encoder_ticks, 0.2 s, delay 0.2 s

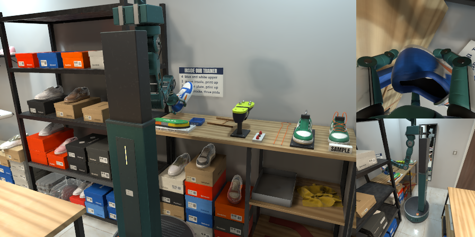R joints -15 9 109 2 -111 22, 522 89 107, 72 -2 -70, 69 -13 71, 86, tips 0 -50 152, 44 26 153, -45 26 153. Torso joints 782. Base. Camera -1141 -853 559, 84 47 -27, 48 -87 -3
1883,2152,3289,2075,781,2297,86,0,-50,152,44,26,153,-45,26,153,782,0,0,2048

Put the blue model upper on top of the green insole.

1845,2116,3370,2231,769,2688,71,0,-39,151,24,18,149,-24,19,149,782,0,0,2048
